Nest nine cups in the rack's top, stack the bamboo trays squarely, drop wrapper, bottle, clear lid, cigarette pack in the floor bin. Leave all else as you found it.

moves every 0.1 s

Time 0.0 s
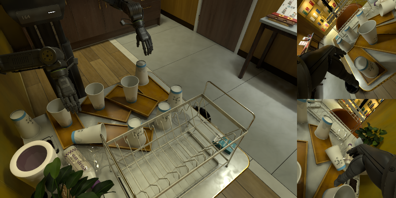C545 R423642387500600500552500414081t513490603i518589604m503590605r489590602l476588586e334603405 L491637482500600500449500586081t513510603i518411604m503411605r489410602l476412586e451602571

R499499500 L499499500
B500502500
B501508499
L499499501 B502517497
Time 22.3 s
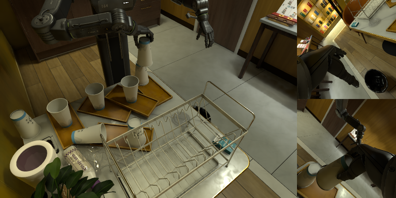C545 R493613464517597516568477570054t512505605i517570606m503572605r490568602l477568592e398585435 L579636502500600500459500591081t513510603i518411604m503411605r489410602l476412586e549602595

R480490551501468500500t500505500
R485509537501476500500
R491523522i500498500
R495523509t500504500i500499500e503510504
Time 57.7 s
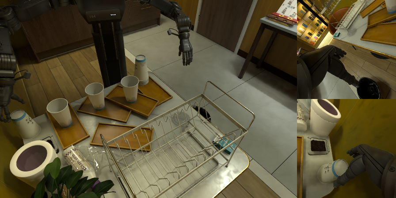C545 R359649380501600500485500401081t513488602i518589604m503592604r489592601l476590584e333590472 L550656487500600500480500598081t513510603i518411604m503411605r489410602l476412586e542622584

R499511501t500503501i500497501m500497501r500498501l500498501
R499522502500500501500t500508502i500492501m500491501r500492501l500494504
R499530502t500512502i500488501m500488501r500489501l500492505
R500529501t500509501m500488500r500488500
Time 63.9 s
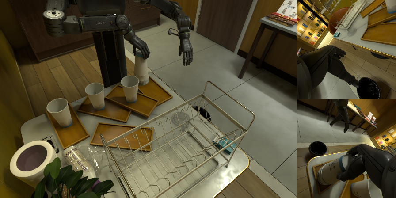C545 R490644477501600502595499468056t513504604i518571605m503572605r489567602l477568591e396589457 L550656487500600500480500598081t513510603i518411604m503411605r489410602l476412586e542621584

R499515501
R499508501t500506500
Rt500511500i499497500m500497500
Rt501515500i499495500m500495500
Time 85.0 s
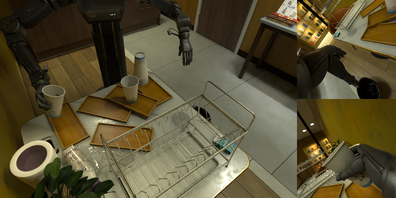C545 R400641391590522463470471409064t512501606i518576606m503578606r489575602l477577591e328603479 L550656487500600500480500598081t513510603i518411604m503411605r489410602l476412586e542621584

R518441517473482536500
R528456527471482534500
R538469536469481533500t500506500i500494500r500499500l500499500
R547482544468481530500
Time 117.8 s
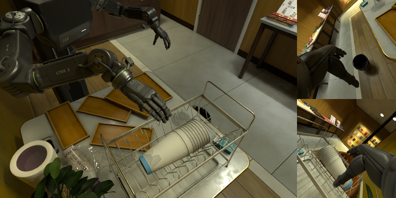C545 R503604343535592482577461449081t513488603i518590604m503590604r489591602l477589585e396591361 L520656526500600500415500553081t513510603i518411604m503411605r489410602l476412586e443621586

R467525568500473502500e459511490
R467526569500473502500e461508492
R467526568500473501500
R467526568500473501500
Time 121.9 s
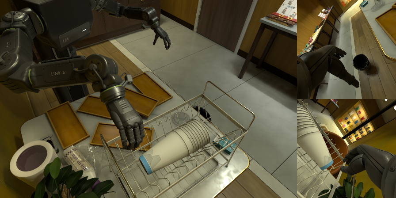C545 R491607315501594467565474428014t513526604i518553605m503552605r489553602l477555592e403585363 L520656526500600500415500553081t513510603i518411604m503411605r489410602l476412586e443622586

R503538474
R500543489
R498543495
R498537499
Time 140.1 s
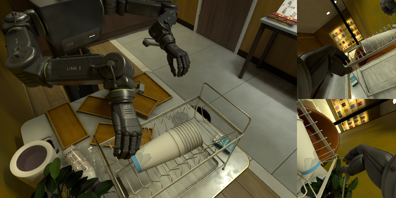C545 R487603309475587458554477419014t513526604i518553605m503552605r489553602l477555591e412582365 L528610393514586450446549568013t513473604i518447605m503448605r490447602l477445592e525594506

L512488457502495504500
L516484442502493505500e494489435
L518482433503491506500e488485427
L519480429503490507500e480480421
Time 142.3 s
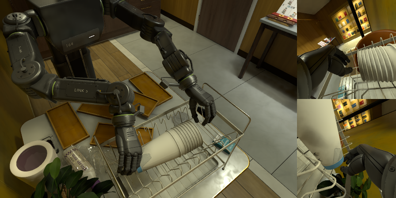C545 R486626309476588458554477419014t513526604i518553605m503552605r489553602l477555591e410593365 L543619344509591459425533557014t513474604i518447605m503448605r490447602l477445592e504591450

hold
L499499503
hold
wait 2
R502499503
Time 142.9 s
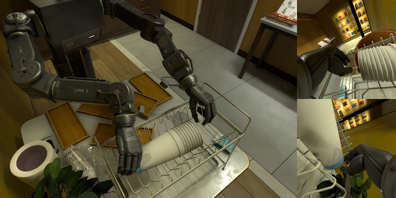C545 R486626309476588458554477419014t513526604i518553605m503552605r489553602l477555591e410593365 L543619345509591459425533557014t513474604i518447605m503448605r490447602l477445592e504591450

R504499505
R506499506
R507499506
R507499506
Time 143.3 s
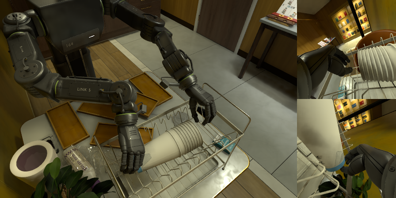C545 R488626310475588458554477419014t513526604i518553605m503552605r489553602l477555591e412593367 L543619345509591459425533557014t513474604i518447605m503448605r490447602l477445592e504591450

R507499506
R507499506
R508499507
R507499507
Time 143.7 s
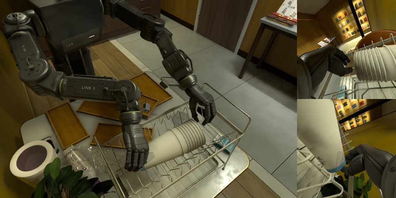C545 R491626312475588458554477419014t513526604i518553605m503552605r489553602l477555591e415593368 L543619344509591459425533557014t513474604i518447605m503448605r490447602l477445592e504591450

R506499506
R505499506
Rt501501501
Rt502501501 L500499503
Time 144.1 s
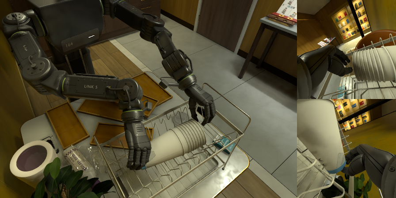C545 R492625312475588458554477419016t511525604i517554605m503552605r489553602l477555591e416593369 L542619344509591459425533557014t513474604i518447605m503448605r490447602l477445592e504591450

Ri501498500
Rt503501500
hold
R502500504t503501500i500497500
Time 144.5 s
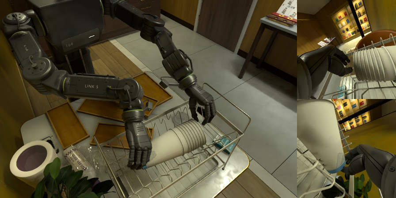C545 R493625313475588458554477419015t512526605i518554606m503552605r489553602l477555591e417593369 L543619345509591459425533557014t513474604i518447605m503448605r490447602l477445592e504591450

R504500505i500497499
R506500506t503501499
R508500507
R509500508t504502499
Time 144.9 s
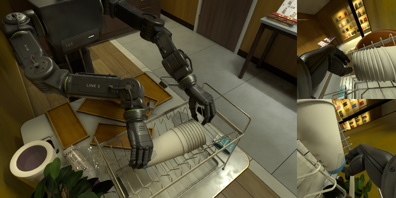C545 R494625313475588458554477419015t511525604i517553605m503552605r489553602l477555591e418593370 L542619344509591459425533557014t513474604i518447605m503448605r490447602l477445592e504591450

R509500509t504502500
R508500508t504502500
hold
hold
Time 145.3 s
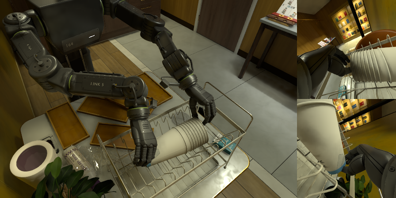C545 R496625315475587458554477419014t513526604i518552605m503552605r489553602l477555591e420592372 L543619345509591459425533557014t512474604i518447605m503448605r490447602l477445592e504591450

Rt502501500
hold
hold
R502500503
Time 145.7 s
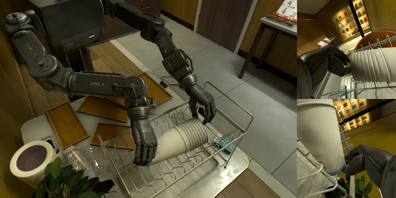C545 R496625315476587458554477419014t513526604i518552605m503552605r489553602l477555591e420592372 L543619345509591459425533557014t512474604i518447605m503448605r490447602l477445592e504591451

R504500504t501500500i500499500
R505500506
R506500507 Lt501501501
hold
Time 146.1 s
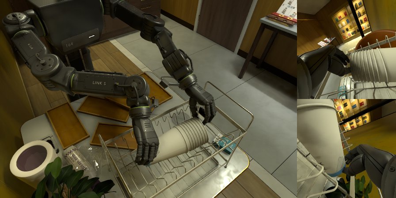C545 R498625316475587458554477419016t509525604i518553606m503552605r489553602l477555591e422592373 L543619345509591459425533557013t511473604i518447605m503448605r490447602l477445592e504591451

Rt505502500
Rt507502500 Lt503502500
hold
Rt507504500i500499500 Lt504503501
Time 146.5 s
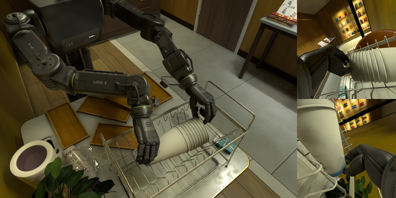C545 R498625316476588458554477419016t507524604i518552606m503552605r489553602l477555591e422592374 L543619345509591459425533557013t510473604i518447605m503448605r490447602l477445592e504591451

Ri500500499 Lt505503501
Rt508503500i500500499
R500501502t509503500i500499500 L500500502
R496501500t509503500 L502500503t505503500
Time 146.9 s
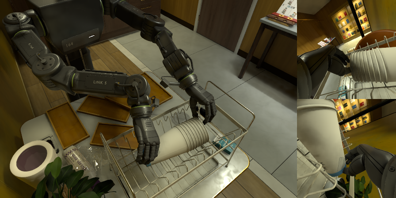C545 R498625316476587458554477419016t507525604i518554605m503552605r489553602l477555591e422592374 L543619345509591459425533557014t512474605i518447605m503448605r490447602l477445592e504591451

R493494498500499499500t510503500e493496493 L505493505500501500500
R491482496500497498500t510503500e486491488 L508480507500502499500t504502500e505487503
R491463499500493496500t508503500 L504468515501506498500
R491443504501487493500t503502500 L492461529502511496500t498499500
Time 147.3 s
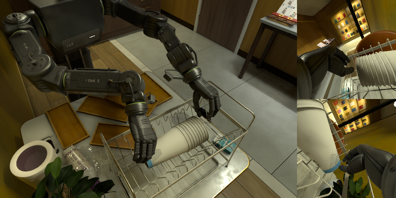C545 R496618315480588457558475422012t518528604i518552606m503552605r489553602l477555591e417590369 L545613348508591459428534561016t516476605i518447605m503448605r490447602l477445592e507588453

R484440516502481491500t497499500 L480468546503515495500t497498500
R470449531503477490500t495498500e436488468 L473482560503517495500t497498500
R456467544503477490500 L471499568503517495500
R448484551504478491500e418488475 L471513569503516495500
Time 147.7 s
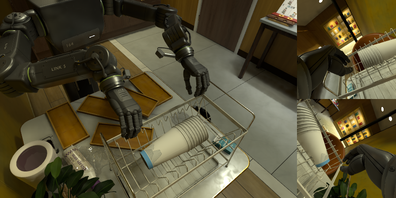C545 R487602325502590457572469438014t513526604i518552606m503552605r489553602l477555591e398586359 L537607367507592460443536574014t513474605i518447605m503448605r490447602l477445592e520588474

R451496548505481493500 L473523561502514496500
R460501540505485495500 L479528549502512497500
R474502527504490497500 L486526533502508499500
R487501514503495499500 L493517518
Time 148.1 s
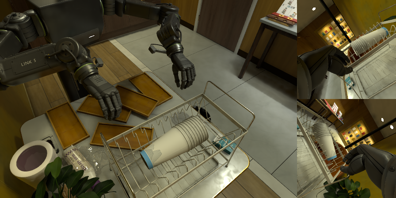C545 R475602338515591462580466450014t513526605i518552606m503552605r489553602l477555591e376584355 L530615383506592461454537581014t513474605i518447605m503448605r490447602l477445592e525594492

hold
R498500502 L498502502
hold
hold
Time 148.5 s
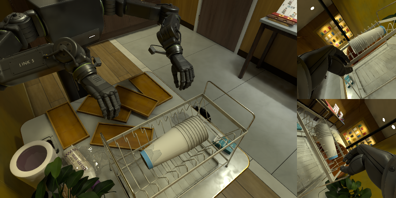C545 R474602338515592463580467450014t513526605i518552606m503552605r489553602l477555591e375584355 L530617383505592462454536581014t513474605i518447605m503448605r490447602l477445592e525594494

B500500501
B500500510
B499500527
B498500545
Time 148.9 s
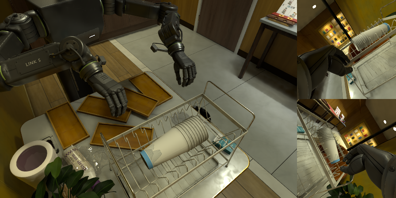C545 R481602342517592464583467454014t513526605i518552606m503552605r489553602l477555591e379584354 L534617390507592462450536579014t513474605i518447605m503448605r490447602l477445592e524594499

B497501556
R500499503 B497501560
B497501558
B497500548
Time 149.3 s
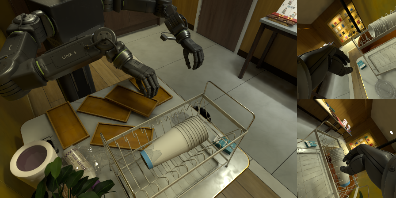C545 R503602361522592467589467469014t513526605i518552606m503552605r489553602l477555591e401584354 L548617417513592464437536569014t513474605i518447605m503448605r490447602l477445592e518594521

B498500533
hold
hold
hold
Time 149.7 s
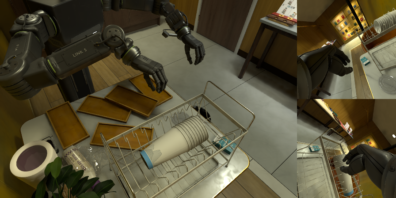C545 R508602365524592468591467473014t513526605i518552606m503552605r489553602l477555591e408584355 L549617423515592464435536566014t513474605i518447605m503448605r490447602l477445592e516594528

hold
hold
hold
Lt500501500i500498500m500500499
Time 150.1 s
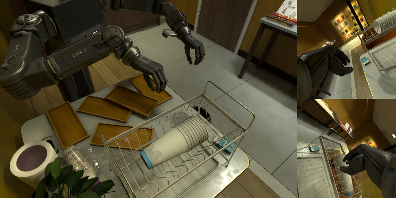C545 R508602365524592468591467473014t513526605i518552606m503552605r489553602l477555591e408584354 L549617423515592464435536566014t513474605i518447605m503448605r490447602l477445592e516594528

Lt499509501i499489502m500506495r500504498l500501500
Lt499521502i497477502m501515480r501515486l503510495
Lt500530500i496470499m502516466r502519471l505519483
Lt500527497i496476496m501507470r502514460l505520468
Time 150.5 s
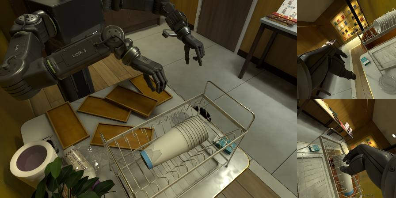C545 R508602365524592468591467473014t513526605i518552606m503552605r489553602l477555591e408584354 L549617423515592464435536566045t512499606i514419606m505465577r491466579l481462579e516594528

Lt501517497m501500480r501504471l501511469
Lm500499491r500500487l501501480
Lt500503499l500498491
Lm500500498r500499497l501499495
